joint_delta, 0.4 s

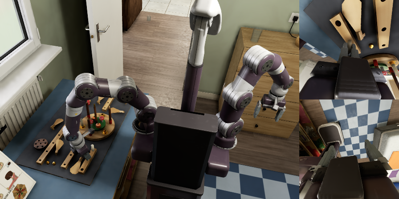R joints 51 0 6 127 1 47 -52, 230 -376 308, 0 0 -100, 0 -100 0, 94. L joints 115 35 28 101 13 28 11, -50 489 62, 19 -17 -97, 66 75 0, 13. Torso joints 666. Base. Camera -796 49 1166, 75 13 -65, 21 -98 5

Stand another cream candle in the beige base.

R500501500499500500500500 L500484495510495511506487 B500500500
